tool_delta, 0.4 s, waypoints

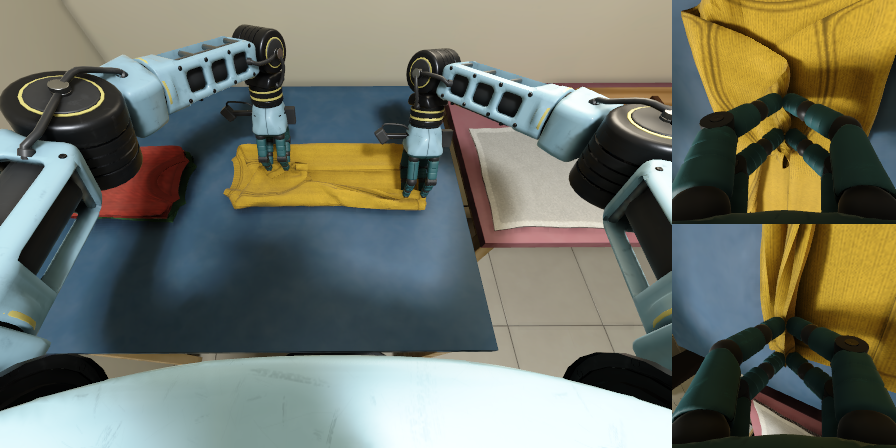R 165 515 357, 0 88 -47, 0 47 88, 0, tips 18 -6 132, 19 10 131, -19 9 132, -19 -6 132. L -128 512 425, 0 96 -29, -1 29 96, 0, tips 19 6 131, 19 -9 131, -19 -7 132, -19 9 131. Base. Head 0 62. Camera 1309, 0 88 47, 100 0 0

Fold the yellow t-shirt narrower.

R500501499500500500501t500535474i500454459m500455459r500545457 L500493505t500468477i500543462m500544459r500455460 B500500500
